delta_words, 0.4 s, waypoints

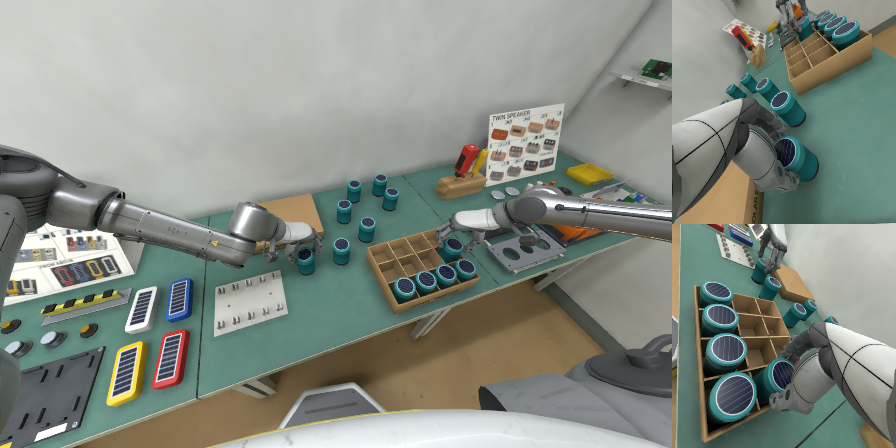R 355 547 406, 0 100 0, -89 0 45, 49, tips 13 17 134, 26 82 136, 7 83 135, -11 46 60. L -94 575 390, 0 100 0, -84 0 -55, 53, tips 12 -12 134, 25 -81 136, 7 -81 136, -11 -44 71. Base. Camera 651, 0 74 67, 100 0 0

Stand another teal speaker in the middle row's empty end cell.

R down 22 tipaway 0 close 14t501516497i499492499m500491498r500499501 L up 10 near 1 tipaway 0 close 18t502478497i499507498m500508497r500500496 B500500500
